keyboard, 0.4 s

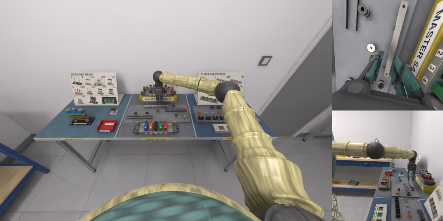R -57 598 786, 0 100 0, 4 0 100, 30. Head -10 42. Camera 672, 0 67 74, 100 0 0

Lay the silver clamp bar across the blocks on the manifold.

> a3 f23 w6 q3
